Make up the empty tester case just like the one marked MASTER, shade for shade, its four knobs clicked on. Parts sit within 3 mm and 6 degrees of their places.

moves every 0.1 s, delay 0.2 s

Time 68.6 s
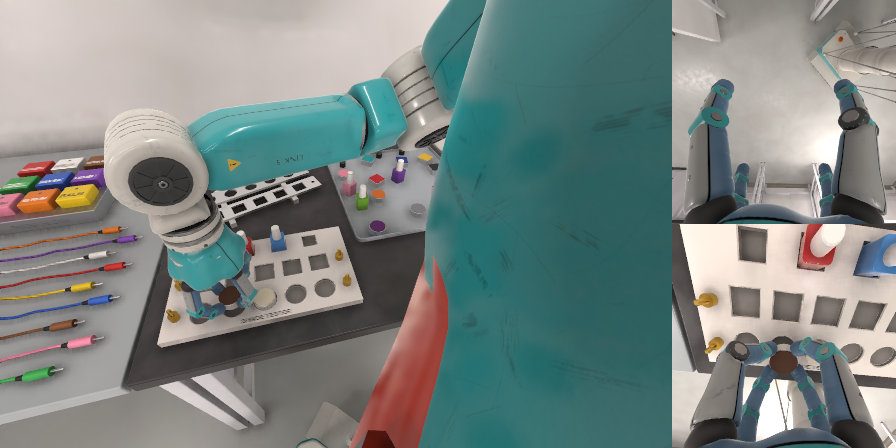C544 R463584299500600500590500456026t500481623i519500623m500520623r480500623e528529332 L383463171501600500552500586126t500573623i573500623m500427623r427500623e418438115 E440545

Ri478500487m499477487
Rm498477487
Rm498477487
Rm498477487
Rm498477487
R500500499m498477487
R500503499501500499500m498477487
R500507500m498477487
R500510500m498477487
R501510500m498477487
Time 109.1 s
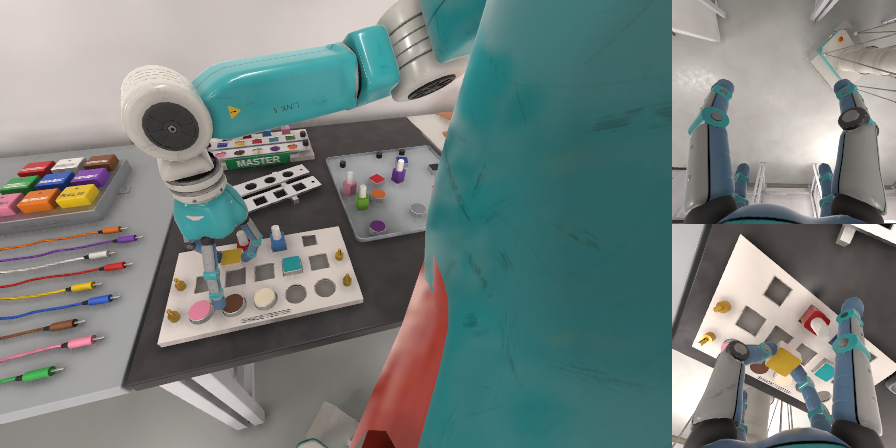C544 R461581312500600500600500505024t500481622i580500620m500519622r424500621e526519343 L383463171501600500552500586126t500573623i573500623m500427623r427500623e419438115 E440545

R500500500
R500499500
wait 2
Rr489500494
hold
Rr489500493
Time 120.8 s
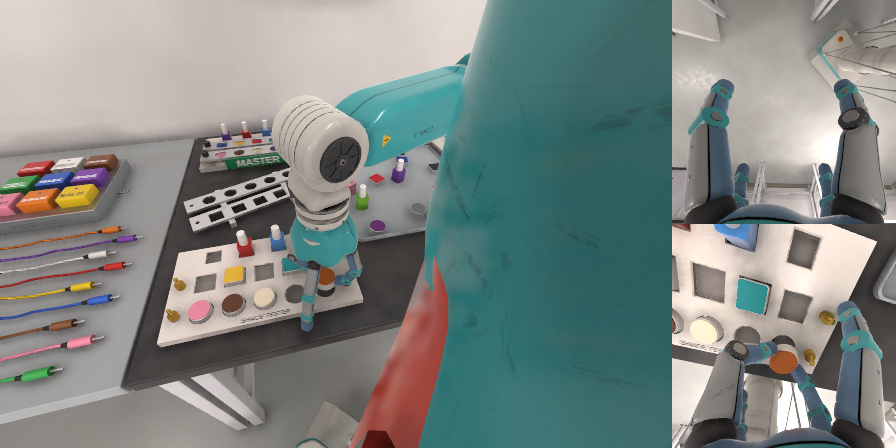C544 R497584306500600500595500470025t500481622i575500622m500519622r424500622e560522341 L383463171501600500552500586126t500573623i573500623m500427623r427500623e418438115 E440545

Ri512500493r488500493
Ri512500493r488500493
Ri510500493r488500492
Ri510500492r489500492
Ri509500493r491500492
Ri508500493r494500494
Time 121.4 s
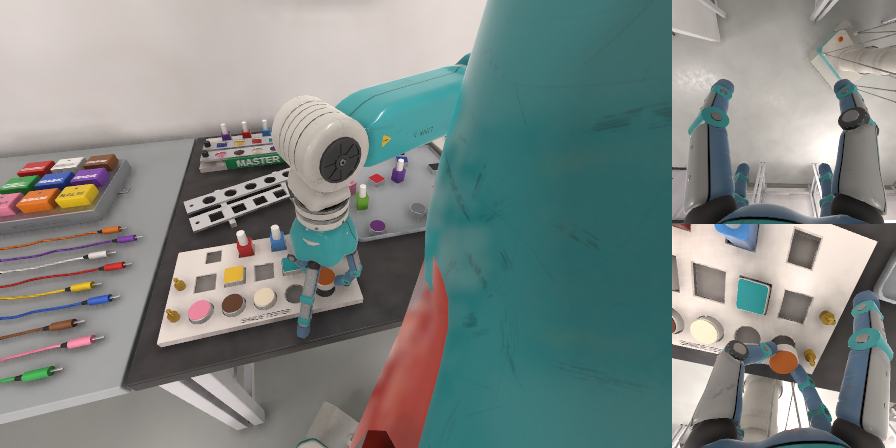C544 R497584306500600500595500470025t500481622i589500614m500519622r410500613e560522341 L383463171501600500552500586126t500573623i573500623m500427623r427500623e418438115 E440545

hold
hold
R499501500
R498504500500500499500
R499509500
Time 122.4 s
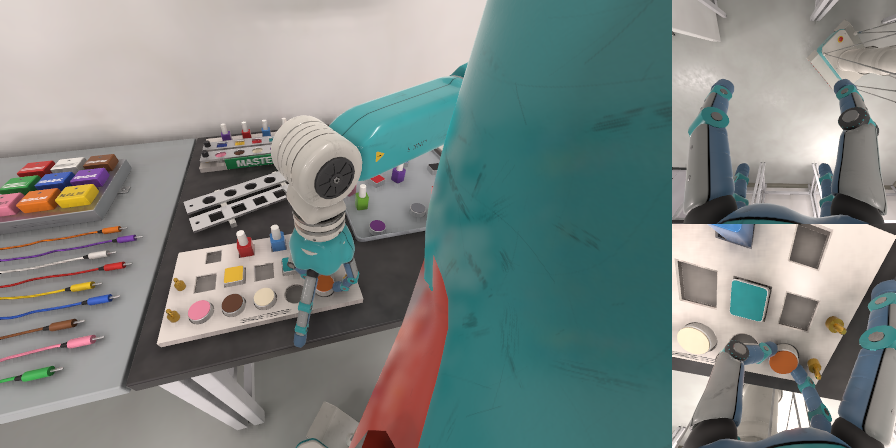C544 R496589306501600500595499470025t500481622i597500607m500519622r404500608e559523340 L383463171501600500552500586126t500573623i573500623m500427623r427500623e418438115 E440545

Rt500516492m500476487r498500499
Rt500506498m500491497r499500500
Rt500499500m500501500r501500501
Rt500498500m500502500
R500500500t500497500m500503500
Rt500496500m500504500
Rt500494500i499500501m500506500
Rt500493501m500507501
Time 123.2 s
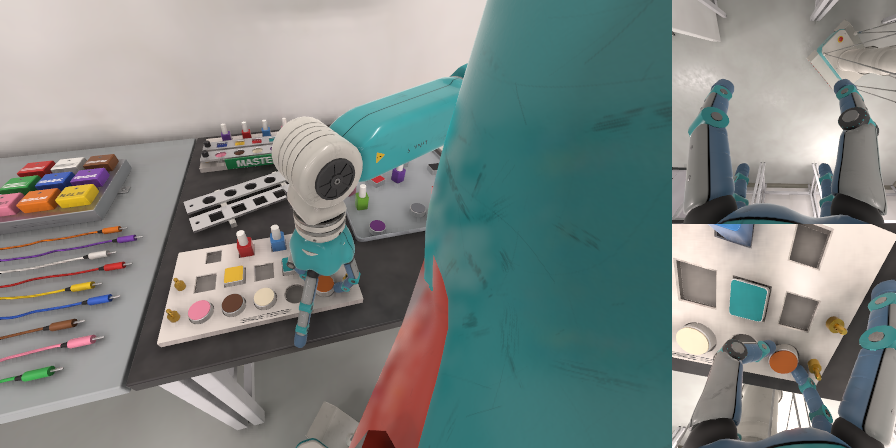C544 R496589306501600500595499470030t500479622i597500607m500522622r404500608e559523340 L383463171501600500552500586126t500573623i573500623m500427623r427500623e418438115 E440545

Rt500493501m500507501
Rt500494501m500506501
Rt500495501
Ri500500501m500503501
Rt500508498i499500501m500489497r501500501
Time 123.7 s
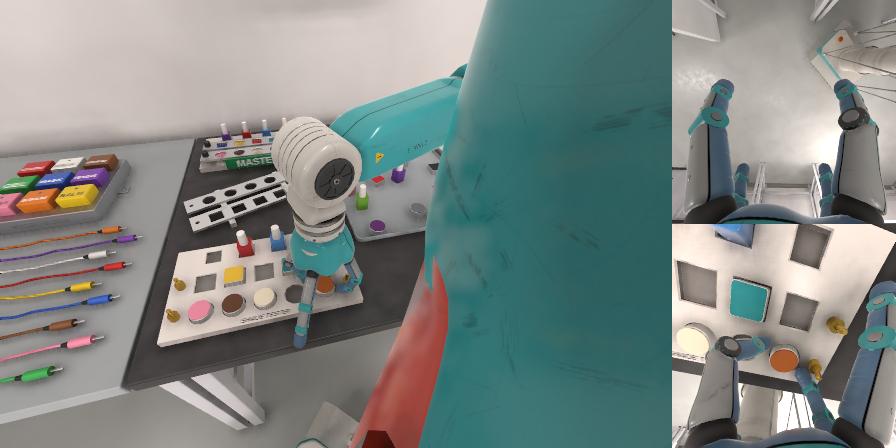C544 R496589306501600500595499470043t500472623i597500608m500528623r404500608e559524340 L383463171501600500552500586126t500573623i573500623m500427623r427500623e418438115 E440545

Rt500517494i496500503m500477491r503500503
R501499500t500523490i495500504m500469484r505500504
R500495500t500495502i501500499m500507503r499500499
R500492500t500491504i502500499m500511504
R500488501t500488505m500514505
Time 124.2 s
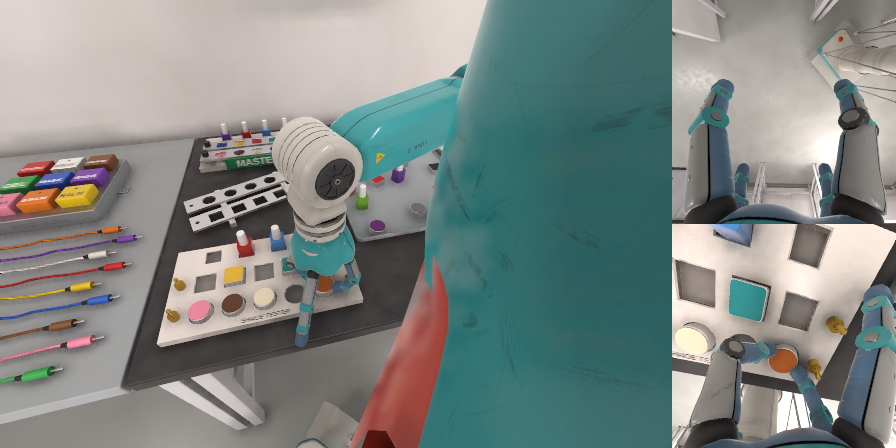C544 R497589306501600500595499470024t500481620i593500611m500518620r407500611e559524340 L383463171501600500552500586126t500573623i573500623m500427623r427500623e418438115 E440545

R502482502t500494502i501500499m500507502
R507477508500498500500t500499500m500501500
R513476516500495500500t500502499
R521480527500493500500i503500497m500498499
R527486535500491500500i503500497
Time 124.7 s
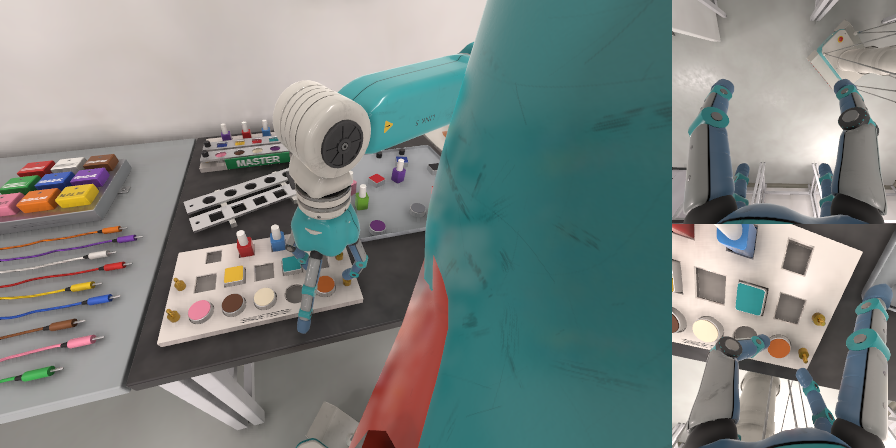C544 R498581308501600500596499471045t500471624i595500610m500529624r404500608e560520343 L383463171501600500552500586126t500573623i573500623m500427623r427500623e418438115 E440545

R530491538500489500500
R530495539500489501500i503500497
R529499540500489501500
R528504538500490500500
R521512528500492500500
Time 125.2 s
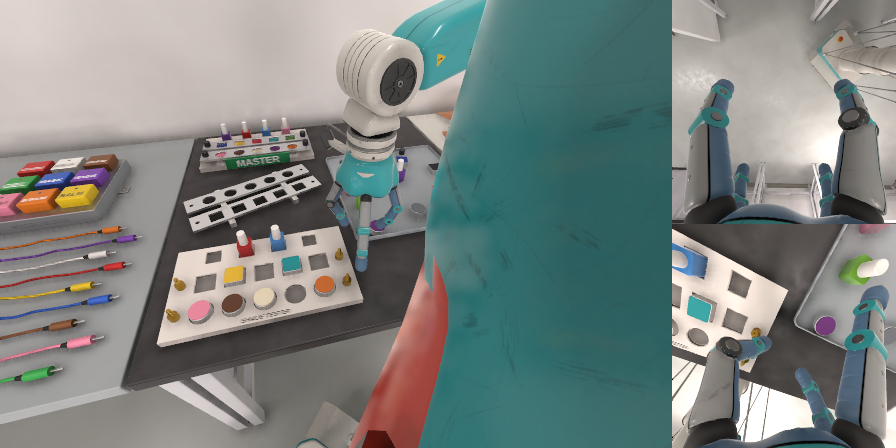C544 R514575328500600500600500490042t500472623i593500611m500528623r404500608e576498352 L383463171501600500552500586126t500573623i573500623m500427623r427500623e418438115 E440545

R513518517500495500500
R506516508e500504499
R502510502e498504500
R500504500
R500501500
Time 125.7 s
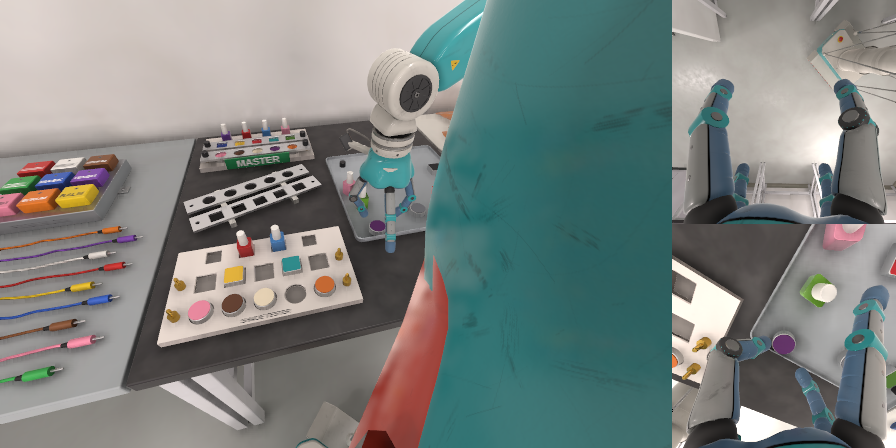C544 R522582339500600500600500501042t500472623i593500611m500528623r404500608e581488352 L383463171501600500552500586126t500573623i573500623m500427623r427500623e418438115 E440545

hold
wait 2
R501502500
R501505500
R500508500
R500510499
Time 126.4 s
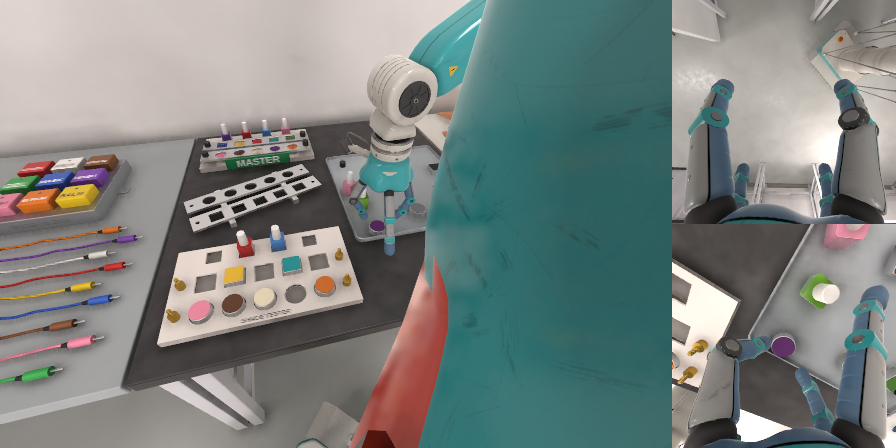C544 R522584339500600500600500501042t500472623i593500611m500528623r404500608e581489352 L383463171501600500552500586126t500573623i573500623m500427623r427500623e418438115 E440545

R500511500
R500510500
R500507500
R500503500
hold
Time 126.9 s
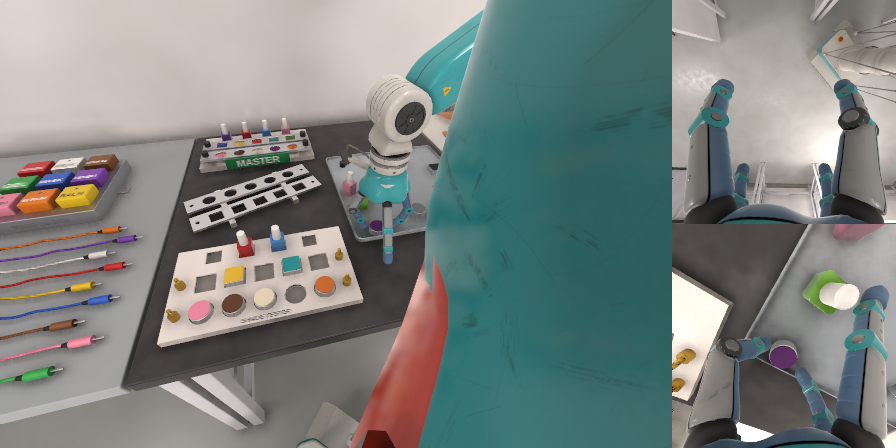C544 R522590339500600500600500501042t500472623i593500611m500528623r404500608e580494351 L383463171501600500552500586126t500573623i573500623m500427623r427500623e418438115 E440545

hold
Rt500504500i503500497m500496500
Rt500505500m500495500
Rt500505500
Rt500505500m500495500
Rt500505500m500495500
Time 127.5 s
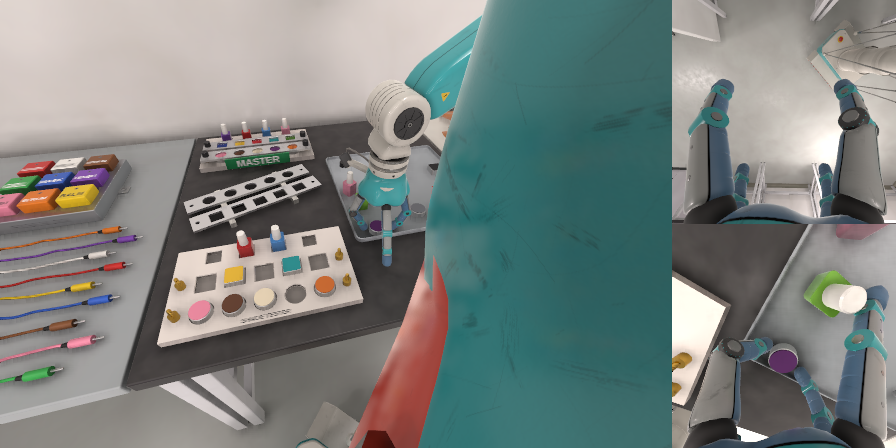C544 R522591339500600500600500501036t500475623i593500612m500525623r404500608e580495351 L383463171501600500552500586126t500573623i573500623m500427623r427500623e418438115 E440545

Rt500505500m500495500
Rt500504498m500494497r500500501
Rt500512494i501500499m500482491r502500502
Rt500519488i499500501m500472482r505500504
Rt500521487i496500503m500470481r505500504
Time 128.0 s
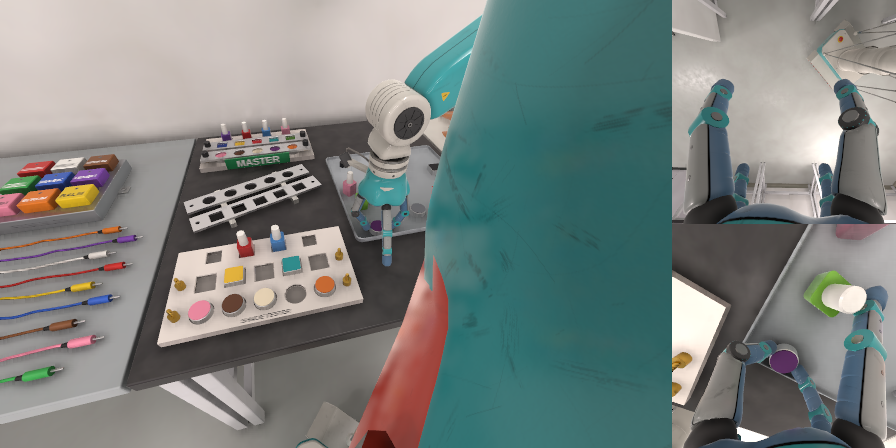C544 R522591339500600500600500501028t500480624i593500612m500522624r404500608e580495351 L383463171501600500552500586126t500573623i573500623m500427623r427500623e418438115 E440545

Rt500521488i496500503r505500504
R501496500i496500503r505500504
R501492500i495500503r505500504
R500487499r506500504
R500481499i497500502r506500504
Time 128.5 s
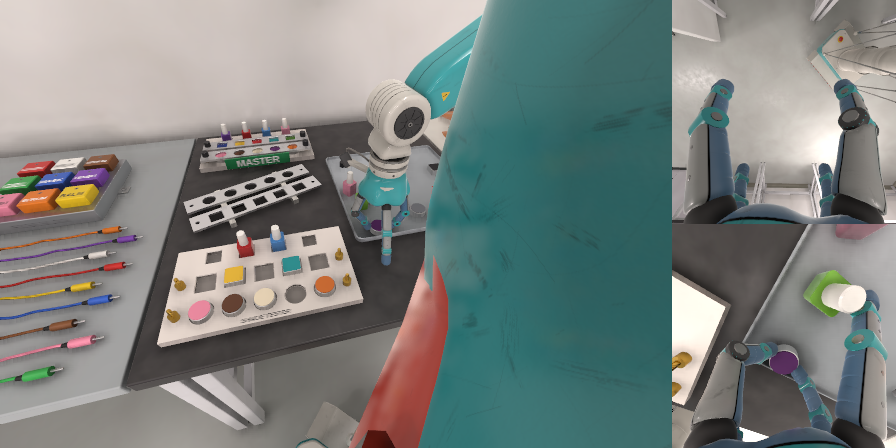C544 R522590339500600500600500501025t500482622i588500615m500520622r410500613e580494351 L383463171501600500552500586126t500573623i573500623m500427623r427500623e418438115 E440545

R499473498i496500502r506500504
R495468494500501500500i496500502r506500503
R485471484500505500500r506500503
R474480473500508500500i496500502
R467492467500509500500i496500502r504500502
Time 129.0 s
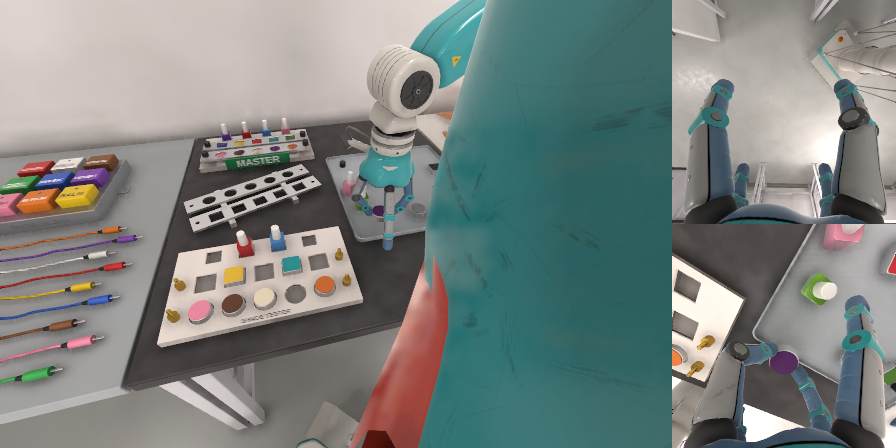C544 R521579338500600500600500500025t500482622i581500619m500520622r418500619e581487353 L383463171501600500552500586126t500573623i573500623m500427623r427500623e418438115 E440545

R466501465500510500500
R466506465500511500500
R465509465500511500500
R465511465500510500500
R466511466500509500500
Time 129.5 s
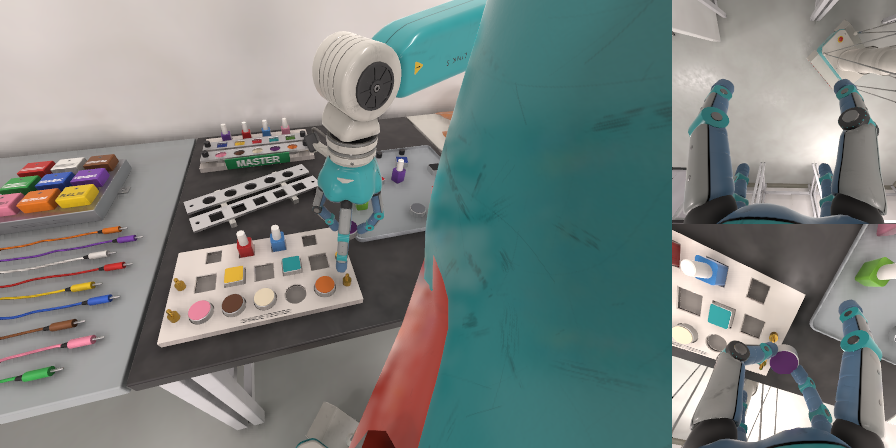C544 R504576321500600500598500482025t500482622i577500621m500520622r424500622e568506350 L383463171501600500552500586126t500573623i573500623m500427623r427500623e418438115 E440545

R471511471500508500500
R478510478500507501500
R488508487500504501500
R495506494
R499504498
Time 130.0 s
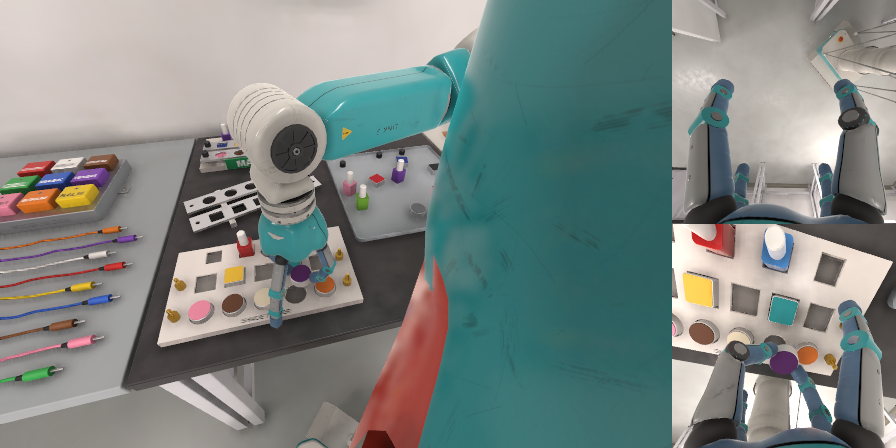C544 R487582305500600500594500466025t500482622i577500622m500520622r424500622e550525340 L383463171501600500552500586126t500573623i573500623m500427623r427500623e419438115 E440545

hold
hold
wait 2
Ri510500494r489500494
Ri512500493r488500493
Ri512500492r488500492
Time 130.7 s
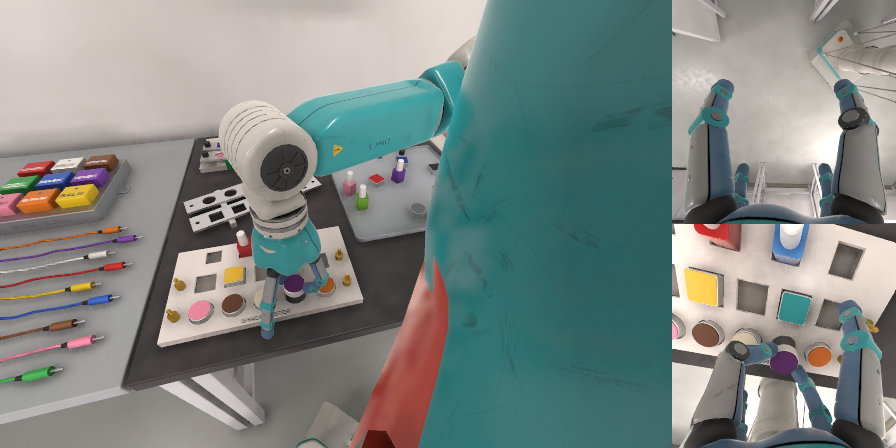C544 R485584303500600500594500465025t500482622i577500622m500520622r424500622e549526339 L383463171501600500552500586126t500573623i573500623m500427623r427500623e418438115 E440545

R500499500i511500492r490500493
Ri509500492r490500492
Ri509500493r491500492
Ri506500495
hold
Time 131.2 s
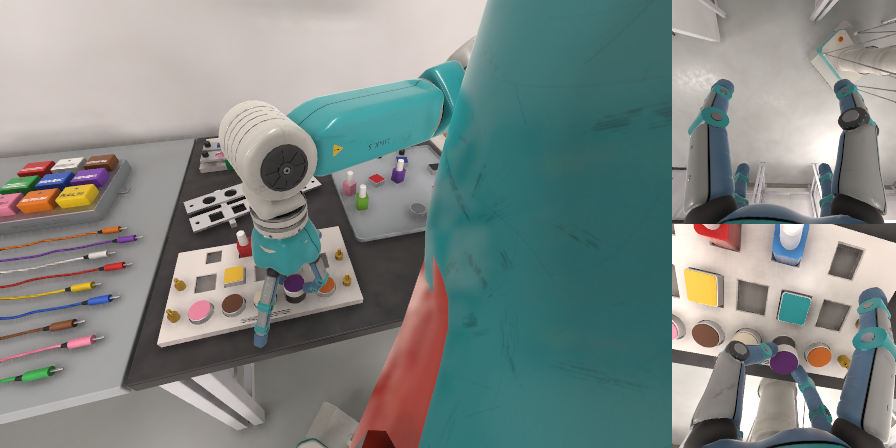C544 R485584303500600500594500465025t500482622i592500611m500520622r408500612e549526339 L383463171501600500552500586126t500573623i573500623m500427623r427500623e418438115 E440545

hold
R500501500500501499500
R499504501
R500509501
R500511500
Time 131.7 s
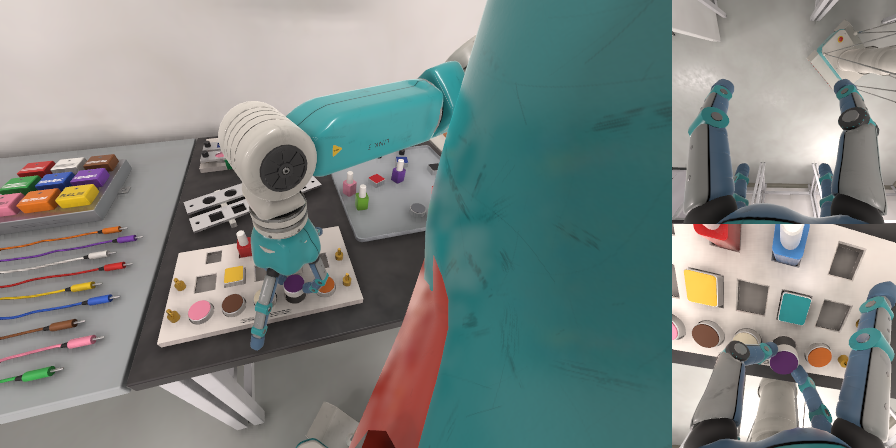C544 R485585303500600500594500465025t500482622i596500608m500520622r404500608e548526339 L383463171501600500552500586126t500573623i573500623m500427623r427500623e418438115 E440545

R501508500
R501504500
hold
hold
Rt500516492i503500497m500477487r498500498
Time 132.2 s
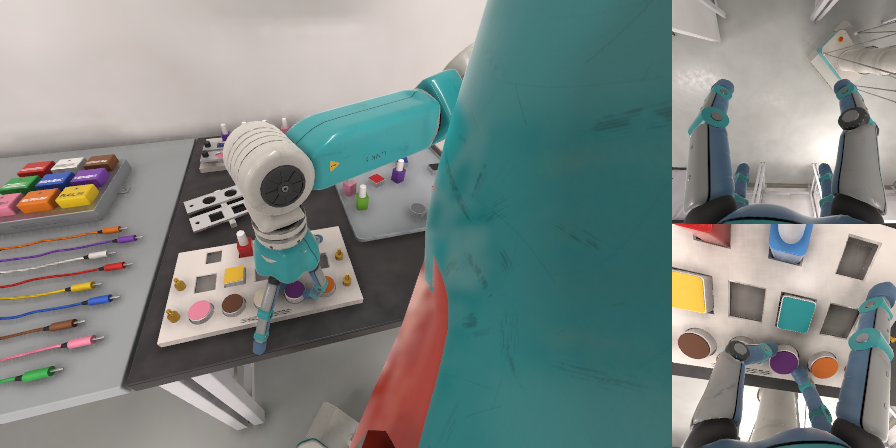C544 R485589304501600500594499465025t500482622i596500609m500520622r404500608e549527338 L383463171501600500552500586126t500573623i573500623m500427623r427500623e418438115 E440545

Rt500506498i501500499m500491497r499500499
Rt500499500i500500501m500501500r499500500
Rt500498500m500502500r499500500
Rt500497500m500503500r501500500
Rt500496500i501500499m500504500
Rt500493500i501500500m500505500
Rt500492501m500506501r499500500
R500499500t500493501m500506501r500500501
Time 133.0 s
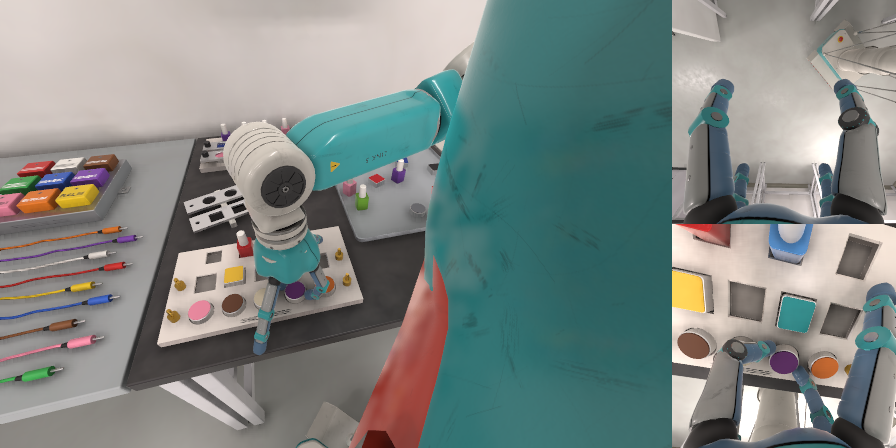C544 R485589304501600500594499465031t500479622i595500609m500523622r405500609e549527338 L383463171501600500552500586126t500573623i573500623m500427623r427500623e418438115 E440545

Rt500494501m500506501r500500501
Ri501500499m500505501r499500500
Rt500502500m500497500r499500499
Rt500512497i499500500m500484495r502500502
Rt500520492i497500502m500473488r504500504
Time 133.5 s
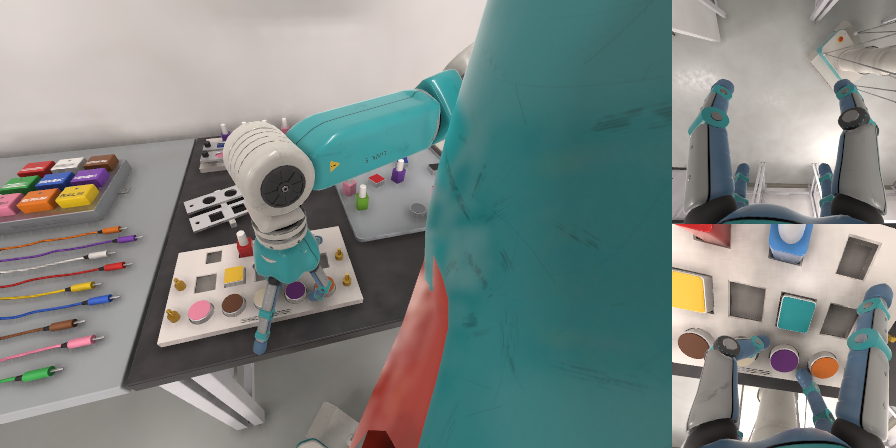C544 R485589304501600500594499465045t500470623i595500610m500529623r404500609e548527338 L383463171501600500552500586126t500573623i573500623m500427623r427500623e418438115 E440545

R500498500t500520491i495500504m500472486r505500504
R500495500t500492503i506500495m500510504r497500497
R500492500t500489504m500512504
R501489503t500485505i508500493m500515505
R504486506499501500500t500494502i503500497m500507502
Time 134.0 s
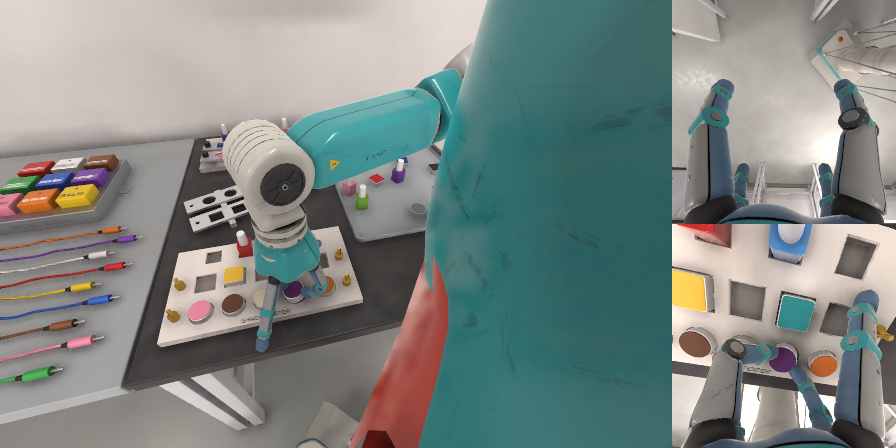C544 R485588304501600500594499465022t500483619i589500614m500517620r409500613e548527338 L383463171501600500552500586126t500573623i573500623m500427623r427500623e418438115 E440545

R510487515499505500500t500501500m500501500
R517490526500508500500m500498499
R522491534500510500500
R525492540500512500500i502500498
R527492542500513500500m500499500
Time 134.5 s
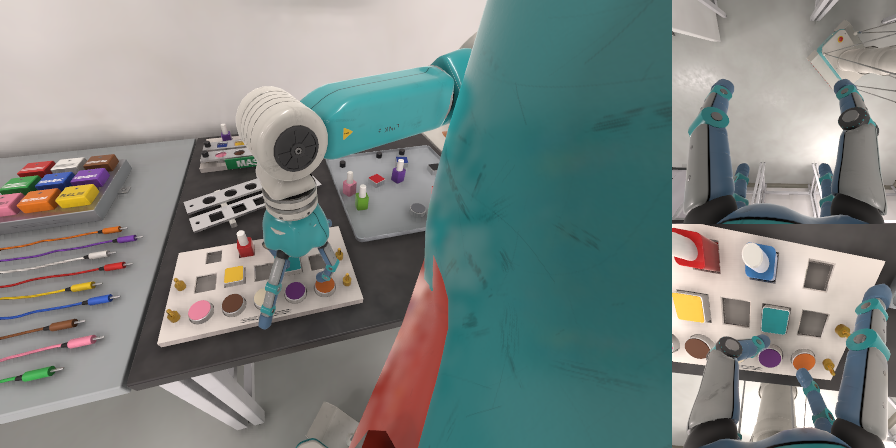C544 R490583310501600499591499459045t500471624i594500611m500529624r404500608e554523342 L383463171501600500552500586126t500573623i573500623m500427623r427500623e418438115 E440545

R527492543500513500500
R527493543500513500500i502500498
R527493542500512500500
R527493542501512500500
R527494543501513500500i502500498
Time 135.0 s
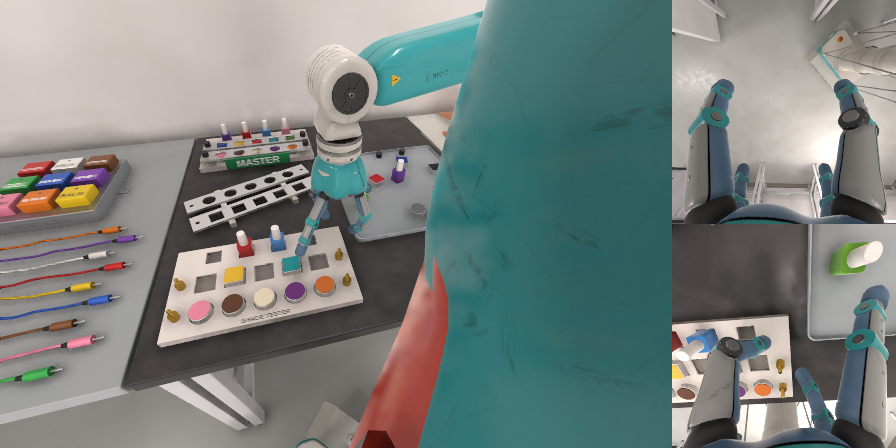C544 R504579333501600499578499438043t500472624i593500611m500528623r404500608e573508348 L383463171501600500552500586126t500573623i573500623m500427623r427500623e418438115 E440545

R526494543500513500500
R526494543500513500500i502500498
R526494542500513500500i504500496
R527494542500513501500
R527495543500512501500
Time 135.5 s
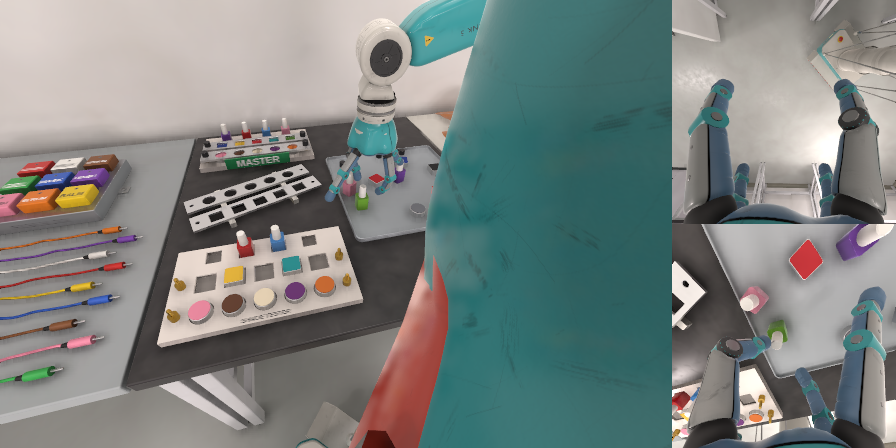C544 R519576357501600499561499421042t500472624i592500613m500528623r404500608e584492349 L383463171501600500552500586126t500573623i573500623m500427623r427500623e418438115 E440545

R526496543500512500500
R526497543501513500500
R526498543501513500500
R527502543500513500500
R525506541500512500500
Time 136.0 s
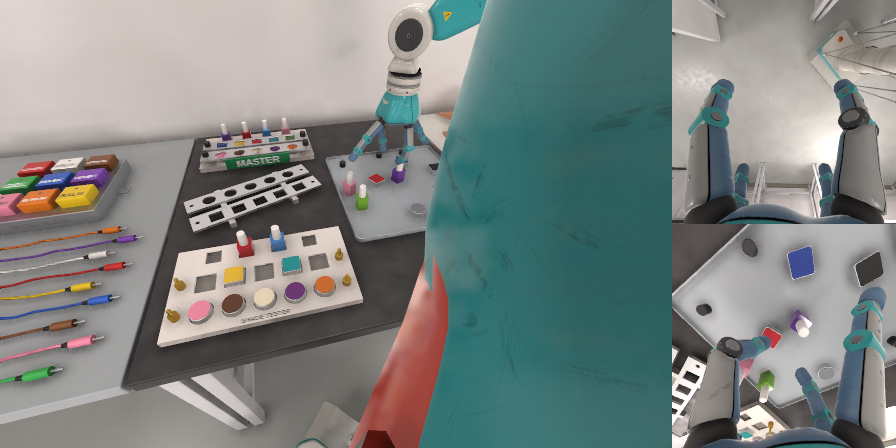C544 R535574380500600500540500408042t500472624i592500612m500528623r404500608e589483349 L383463171501600500552500586126t500573623i573500623m500427623r427500623e418438115 E440545

R519514530500509500500
R511520518501505500500
R505517508501502500500
R502510502
R501504500
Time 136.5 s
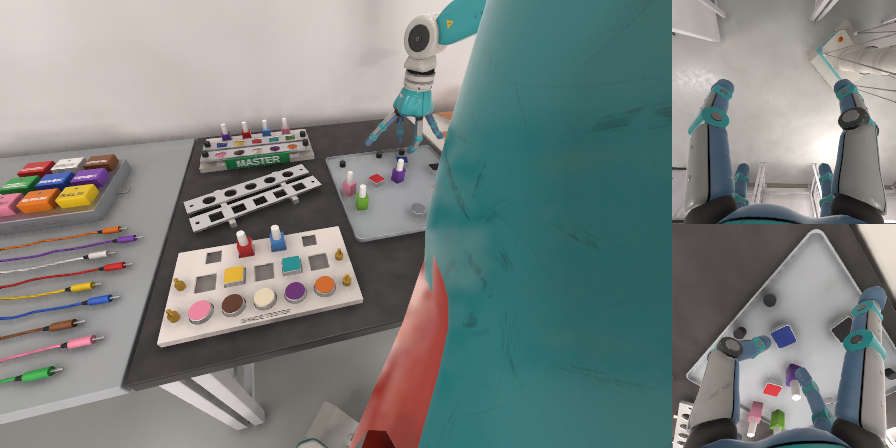C544 R546580398500600500522500402042t500472624i592500612m500528623r404500608e586490349 L383463171501600500552500586126t500573623i573500623m500427623r427500623e418438115 E440545

hold
hold
hold
R500499500
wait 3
R500501499500501500500t500501500m500499500
R500505498
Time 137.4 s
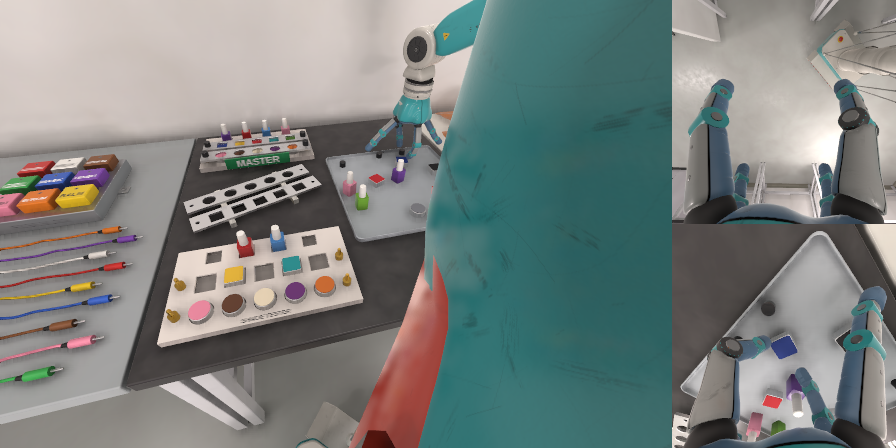C544 R547584399500600500522500402042t500472624i592500612m500528623r404500608e585493349 L383463171501600500552500586126t500573623i573500623m500427623r427500623e418438115 E440545

R500509499500501500500
R501511500
R500511499
R500510500
R500507500
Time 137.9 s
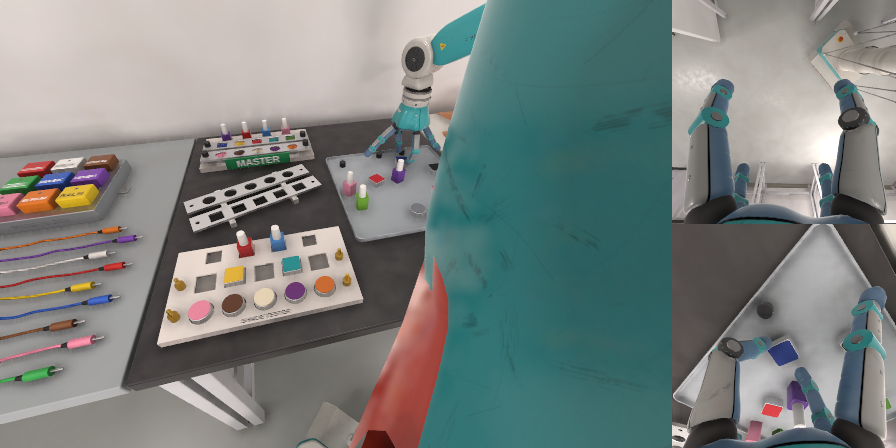C544 R547588398500600500521500402041t500473623i592500612m500527623r404500608e583496349 L383463171501600500552500586126t500573623i573500623m500427623r427500623e418438115 E440545

R501503500
R501500500
hold
hold
R500500500
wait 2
